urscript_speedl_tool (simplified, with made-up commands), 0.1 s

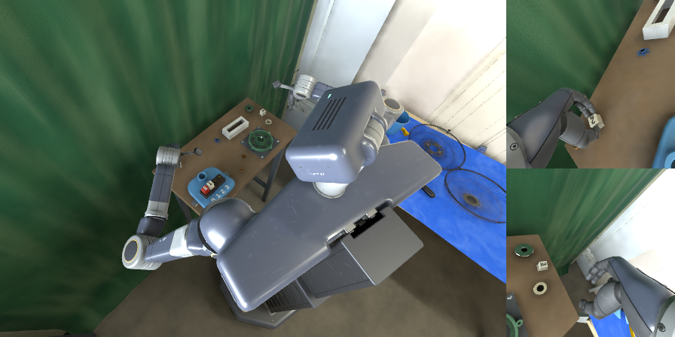R 248 821 836, 0 100 0, 15 0 99, 40, tips 15 19 124, 24 74 125, 6 74 125, -10 40 66, -22 39 59. L -234 931 569, -1 100 -1, 29 -1 -96, 26, tips 16 -28 123, 24 -69 125, 6 -69 124, -10 -40 65, -22 -39 59. Base. Camera 956, 8 86 51, 100 -9 0

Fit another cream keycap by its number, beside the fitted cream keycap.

right: speedl(in_tool([0.000, 0.000, 0.000, 0.00, 0.00, 0.00]), a=5)
right: rq_move(150)
right: set_thumb([0.000, 0.000, 0.000])
right: set_index([0.000, 0.000, 0.000])
right: set_middle([0.000, 0.000, 0.000])
right: set_ring([0.000, 0.000, 0.000])
right: set_little([0.000, 0.000, 0.000])
left: speedl(in_tool([0.000, -0.002, 0.006, 0.00, 0.00, 0.00]), a=5)
left: rq_move(173)
left: set_thumb([-0.008, 0.076, 0.017])
left: set_index([0.005, -0.035, 0.011])
left: set_middle([0.000, -0.040, 0.016])
left: set_ring([0.000, 0.000, 0.000])
left: set_little([0.000, 0.000, 0.000])
set_base([0.000, 0.000, 0.00])
